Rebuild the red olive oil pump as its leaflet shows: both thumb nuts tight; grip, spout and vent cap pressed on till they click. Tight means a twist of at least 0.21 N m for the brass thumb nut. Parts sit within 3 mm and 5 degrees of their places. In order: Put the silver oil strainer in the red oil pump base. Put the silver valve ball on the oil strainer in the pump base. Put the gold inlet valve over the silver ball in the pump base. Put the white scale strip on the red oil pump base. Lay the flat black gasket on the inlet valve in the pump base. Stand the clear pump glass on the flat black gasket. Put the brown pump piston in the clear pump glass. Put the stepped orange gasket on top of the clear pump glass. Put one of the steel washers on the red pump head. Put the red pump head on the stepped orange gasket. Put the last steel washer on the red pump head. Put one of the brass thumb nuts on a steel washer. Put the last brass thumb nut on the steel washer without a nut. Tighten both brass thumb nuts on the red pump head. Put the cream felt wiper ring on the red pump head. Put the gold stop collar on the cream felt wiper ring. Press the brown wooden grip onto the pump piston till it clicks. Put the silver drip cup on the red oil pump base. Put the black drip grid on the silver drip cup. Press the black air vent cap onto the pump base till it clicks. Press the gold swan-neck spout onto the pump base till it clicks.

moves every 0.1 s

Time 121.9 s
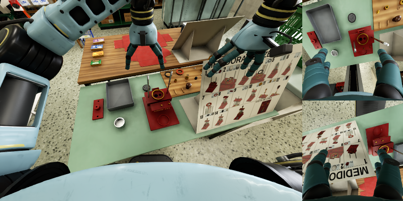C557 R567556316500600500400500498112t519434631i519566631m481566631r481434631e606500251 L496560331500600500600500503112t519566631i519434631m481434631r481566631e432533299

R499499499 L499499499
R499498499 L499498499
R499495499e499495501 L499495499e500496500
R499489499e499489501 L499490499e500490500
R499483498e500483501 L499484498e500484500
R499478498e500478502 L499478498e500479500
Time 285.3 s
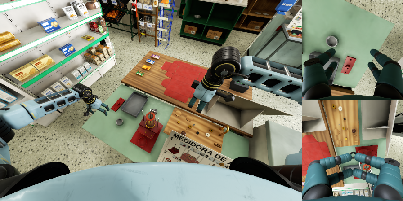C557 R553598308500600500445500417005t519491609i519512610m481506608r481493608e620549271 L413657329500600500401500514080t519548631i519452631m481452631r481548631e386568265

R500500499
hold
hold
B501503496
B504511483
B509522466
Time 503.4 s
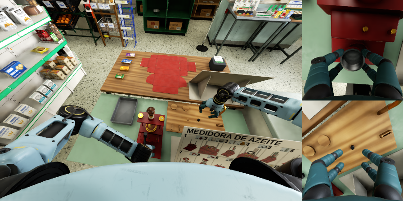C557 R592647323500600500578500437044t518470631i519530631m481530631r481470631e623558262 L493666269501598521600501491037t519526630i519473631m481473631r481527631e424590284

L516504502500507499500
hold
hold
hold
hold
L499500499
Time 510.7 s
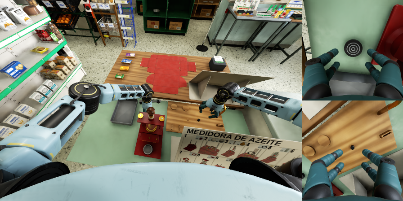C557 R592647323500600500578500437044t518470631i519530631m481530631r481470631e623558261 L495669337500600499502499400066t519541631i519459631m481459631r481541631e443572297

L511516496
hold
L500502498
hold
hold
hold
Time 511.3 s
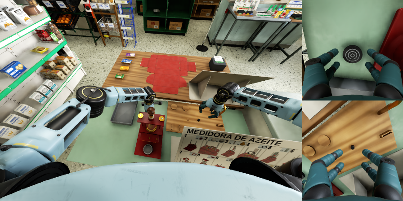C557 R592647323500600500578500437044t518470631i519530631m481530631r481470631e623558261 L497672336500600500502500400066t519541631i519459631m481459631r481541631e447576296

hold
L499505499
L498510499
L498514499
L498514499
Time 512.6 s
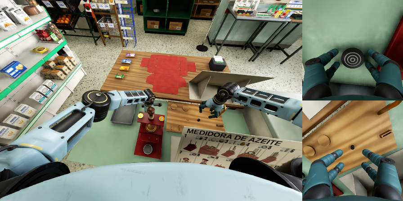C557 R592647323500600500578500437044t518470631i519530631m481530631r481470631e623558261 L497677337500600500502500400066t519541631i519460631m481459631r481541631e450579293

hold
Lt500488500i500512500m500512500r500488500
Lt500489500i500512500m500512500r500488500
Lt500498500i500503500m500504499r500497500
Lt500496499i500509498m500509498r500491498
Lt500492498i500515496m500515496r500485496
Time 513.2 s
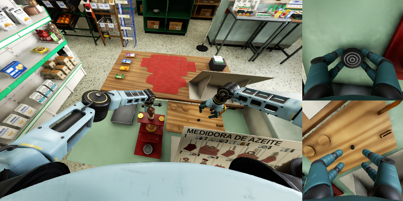C557 R592647323500600500578500437044t518470631i519530631m481530631r481470631e623558261 L497677337500600500502500400041t519528631i519471631m481471631r481528631e450579294

Lt500490497i500516495m500516495r500484495
Li500515496m500515496
Lr500485496
hold
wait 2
L498492499
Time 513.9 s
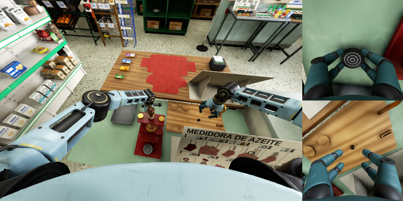C557 R592647323500600500578500437044t518470631i519530631m481530631r481470631e623558261 L497677337500600500502500400038t519526630i519473631m481473631r481527631e450579294

L496482499500502500500
L487471500500508500500
L478463501500513500500
L467457500499518500500
L461453498499521500500
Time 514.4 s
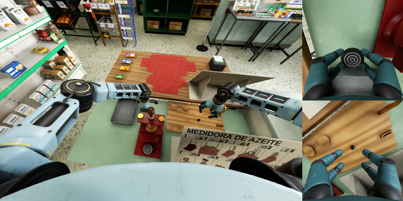C557 R592647323500600500578500437044t518470631i519530631m481530631r481470631e623558261 L489663337500600501486501401038t519526630i519473631m481473631r481527631e438570298

L456452494499523500500
L454453490499524500500
L453456484499524500500
L454459478499523500500e450468484
L456464469499523500500
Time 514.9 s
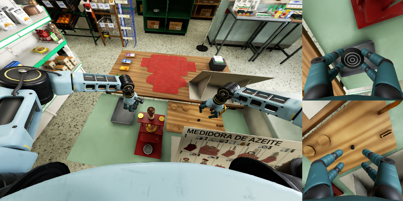C557 R592647323500600500578500437044t518470631i519530631m481530631r481470631e623558261 L471645332500600501455501411038t519526630i519473631m481473631r481527631e414554295

L459470460498523501500
L466478451498524501500
L475486443498524501500
L488496438499524501500
L499504437499523501500
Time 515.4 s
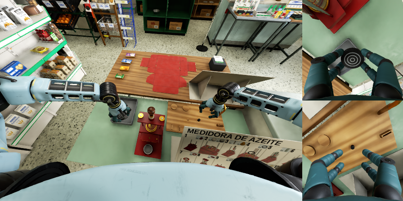C557 R592647323500600500578500437044t518470631i519530631m481530631r481470631e624558261 L458636308500600501423501436038t519526630i519473631m481473631r481527631e395547283

L510511438499523501500e497505498
L517516440498523500500e509507509
L525520443498523500500
L530523446499523500500
L535525451499523500500
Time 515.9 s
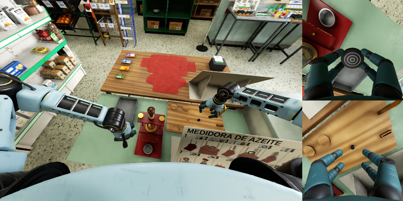C557 R592647323500600500578500437044t518470631i519530631m481530631r481470631e624558261 L468644283499600500406499467038t519526630i519473631m481473631r481527631e400551287

L538526455499524500500
L541528460500524499500
L544529465500523499500
L546531475500522499500
L545530485500521499500
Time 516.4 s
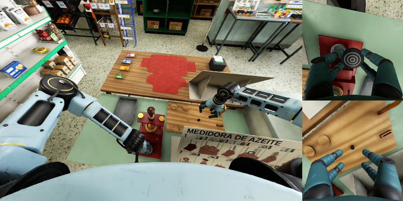C557 R592647323500600500578500437044t518470631i519530631m481530631r481470631e623558261 L487658268499600500400499502037t519526630i519473631m481473631r481527631e424565297

L537525499500516499500
L527518508500510499500
L514510510500505499500
hold
hold
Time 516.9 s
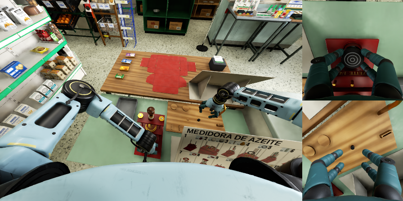C557 R592647323500600500578500437044t518470631i519530631m481530631r481470631e623558261 L496664270499600500401499515037t519526630i519473631m481473631r481527631e437571298

hold
hold
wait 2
L500503500
L500506500
hold
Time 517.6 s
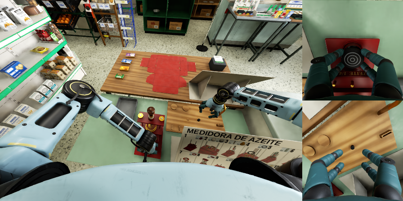C557 R592647323500600500578500437044t518470631i519530631m481530631r481470631e623558261 L497665270500600500401500515037t519526630i519473631m481473631r481527631e437571298

hold
Lt499492498i501515496m501514496r501485495
L499500499i501515496m501514496r501485495
Li501515496m501514496r501485496
Li501515496m501515496r501485496
hold
Li501515496m501515496r501485496
Li501515496m501515496r501485496
Li501515496m501515496r501485496
Li501515496m501515496r501485496
L499500499i501515496m501515496r501485496
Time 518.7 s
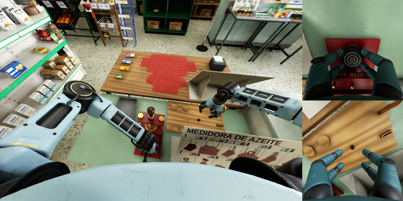C557 R592647323500600500578500437044t518470631i519530631m481530631r481470631e623558261 L497666270500600500401500515037t519526630i519473631m481472631r481527630e437571297

L499502499i501515496m501515496r501485496
L498505499i501515496m501515496r501485496
L498506499i501515496m501515496r501485496
L499506499i501515496m501515496r501485496
Li501515496m501515496r501485496
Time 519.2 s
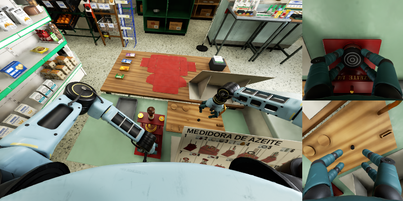C557 R592647323500600500578500437044t518470631i519530631m481530631r481470631e623558261 L496668270500600500401500515037t519526630i519473631m481472631r481527630e437572297

L499502499i501515496m501515496r501485496
Li501515496m501515496r501485496
Li501515496m501515496r501485496
Li501515496m501515496r501485496
Li501515496m501515496r501485496
Li501515496m501514496r501485496
Li501515496m501514496r501485496
Li501515496m501514496r501485496
Li501515496m501515496r501485496
Li501515496m501515496r501485496
Lt499494499i501511498m501511498r501489498
Lt500498499i500504499m500504499r500496499
Lt500501500i500499500m500499500r500501500
Lt500503500i500497500m500497500r500503500
Lt500505500i500495500m500495500r500505500
Lt500508500i500493500m500493500r500507500
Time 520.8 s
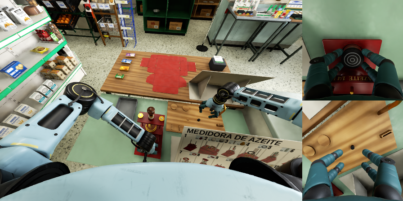C557 R592647323500600500578500437044t518470631i519530631m481530631r481470631e623558261 L496668270500600500401500515044t519529630i519470631m481469631r481530630e437573297

hold
Lt499503501i500497501m500497501r500503501
hold
hold
hold
Re499495504
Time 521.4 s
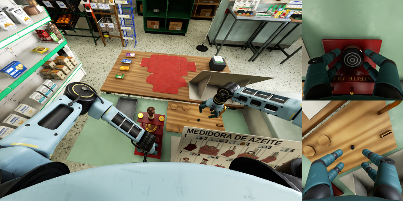C557 R592647323500600500578500437044t518470631i519530631m481530631r481470631e623558261 L496668270500600500401500515054t518535631i519465632m481464631r481535631e437573297

Re499489506
R499499499500499500500e498485509
Re497484511
Re497482511
Re496482512
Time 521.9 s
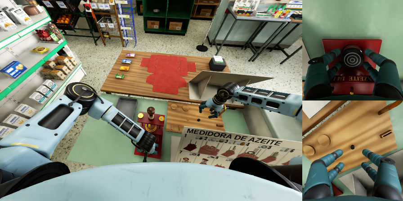C557 R592647323500600500578500438044t518470631i519530631m481530631r481470631e622552265 L496668270500600500401500515054t518535631i519465632m481464632r481535631e437573297

Re494480513 Le500500500
R499499499e492478514
Re493482512
hold
hold
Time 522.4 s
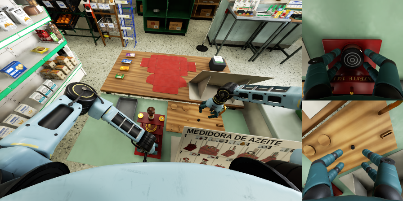C557 R592647323500600500578500438044t518470631i519530631m481530631r481470631e620545269 L496668270500600500401500515054t518535631i519465632m481464632r481535631e437573297

hold
hold
R499500499500496500500t500505500i500495500m500495500r500505500 L499491499500499500500
R498502499500491500500e501506499 L498482498500497500500
R498505499500485500500t500505500i500495500 L494477496500492500500
R497507499500482500500t500501500i500499500m500499500r500501500e502511499 L490478495500487500500
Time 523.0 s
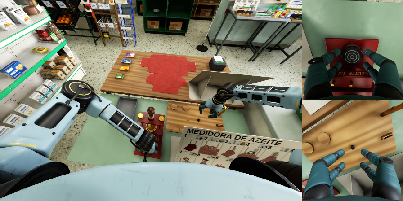C557 R592648323500600500582500443036t518474631i519527631m481527631r481474631e620546269 L496664270500600500401500513054t518535631i519465632m481464632r481535631e436570298

R497507499501479500500t500506499i500491498m500491498r500509498e501511500 L487479495500483500500
R497507498501478500500t500502500i500498500m500497500r500503500e501512498 L484480496500480500500
R497507498501478500500t500505499i500491498m500492498r500508498e500511498 L482480498500478500500
R496507499500478500500t500499501i500501501m500501501r500498501e500511499 L480480500500477500500
R497507499500478500500m500502501e499510501 L479482503500477500500
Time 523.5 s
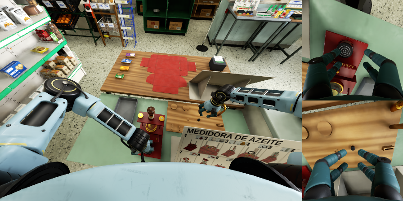C557 R591652323500600500597500476024t518479630i519519630m481520630r481480630e620551269 L489654269500600500402500481054t518535631i519465632m481464632r481535631e425567297

R497508499500478500500i500504501e499512500 L478484506500478500500
R497508499501478500500t500499500e499512500 L478486508500478500500
R497508499501478500500e499510500 L477487510500478501500
R497508499501478500500 L477489511500478501500
R497507499500478500500 L477490512500478501500
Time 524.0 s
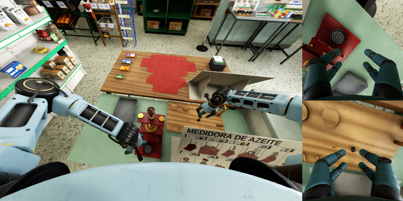C557 R590656323500600500599500511030t518477631i519523631m481523631r481477631e620555269 L479648273500600500414500448054t518535631i519465632m481464632r481535631e412563293

R497507499500478500500 L477491512500478500500
R497507499500478500500 L476492513500478500500
R497508499500478500500 L476493512500478500500
R497508498500478500500 L476493513500478501500
R497508499501478500500 L477493513501477501500
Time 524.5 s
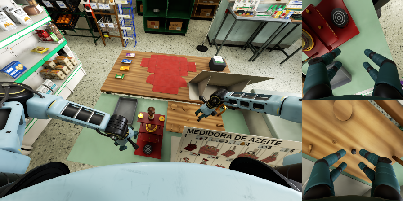C557 R589660323500600500590500544030t518477631i519523631m481523631r481477631e619557271 L469644279500600499437500422054t518535631i519465632m481464632r481535631e399559285

R497507499501478500500 L477493513501477500500
R497507499500478500500 L477492513501478500500
R497508499500478500500 L477492514500478500500
R497508499500478500500 L478491515500478500500
R497508499500478500500 L480491516500478501500
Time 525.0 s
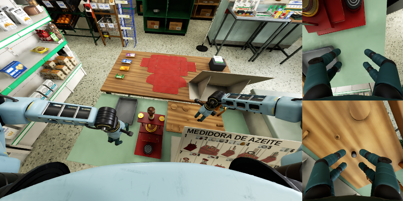C557 R588664323500600500569500572030t518477631i519523631m481523631r481477631e618559273 L459640285500600500468500405054t518535631i519465632m481464632r481535631e389556275

R497508499500479500500 L482491516500479501500
R498508499500479500500 L484491516500480501500
R498507499501479500500 L487492514500483500500
R498507499501480500500e496501506 L491494511501487500500
R498505499500484500500 L495497506
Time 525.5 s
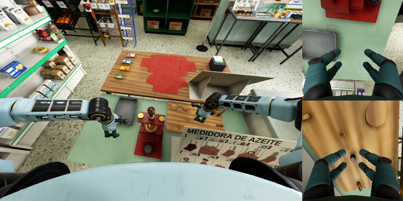C557 R587667323500600500542500591030t518477631i519523631m481523631r481477631e616560275 L453637292500600500496500400054t518535631i519465632m481464632r481535631e385554270

R498504499500488500500 L498498502500497500500
R499502498500493500500
hold
hold
hold
